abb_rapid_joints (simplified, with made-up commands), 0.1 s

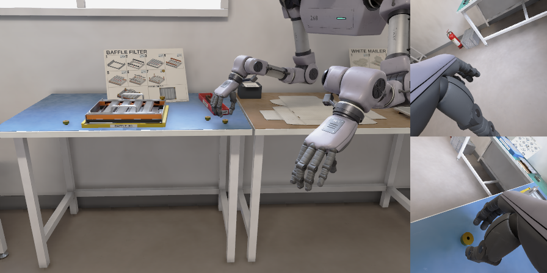R joints -21 -5 126 -3 -69 -4, 354 -255 827, 0 0 -100, 100 1 0, 40, tips 15 19 125, 23 74 126, 5 74 125, -13 75 122, -34 75 109. L joints 22 22 84 23 -70 -2, 594 425 885, 0 0 -100, -100 0 0, 96, tips 15 12 123, 26 -105 124, 5 -106 125, -16 -106 122, -40 -102 103. Torso joints 480. Base. Camera 1176 866 1225, -51 -79 -34, -84 54 1
T_ROB_R: MoveAbsJ [-20.6,-4.8,126.3,-2.7,-68.9,-3.6], v10, fine, tool0;
T_ROB_R: g_MoveTo 40.3;
T_ROB_R: Set_thumb [14.9,19.0,124.5];
T_ROB_R: Set_index [22.9,74.4,125.6];
T_ROB_R: Set_middle [5.0,74.2,124.9];
T_ROB_R: Set_ring [-13.2,74.6,121.8];
T_ROB_R: Set_little [-33.9,74.7,109.1];
T_ROB_L: MoveAbsJ [22.2,22.3,84.3,23.0,-69.9,-2.3], v10, fine, tool0;
T_ROB_L: g_MoveTo 96.0;
T_ROB_L: Set_thumb [15.0,12.0,123.1];
T_ROB_L: Set_index [25.9,-105.4,124.4];
T_ROB_L: Set_middle [5.0,-106.2,125.3];
T_ROB_L: Set_ring [-16.1,-106.3,121.7];
T_ROB_L: Set_little [-39.7,-102.0,103.2];
Set_torso [479.6];
Set_base [0.0,0.0,0.0];

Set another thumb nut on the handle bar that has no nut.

T_ROB_R: MoveAbsJ [-20.4,-5.0,126.2,-2.9,-68.8,-3.4], v20, fine, tool0;
T_ROB_R: Set_thumb [15.2,18.6,124.7];
T_ROB_R: Set_index [23.4,74.6,125.7];
T_ROB_R: Set_ring [-13.3,74.4,121.8];
T_ROB_R: Set_little [-34.3,74.7,109.0];
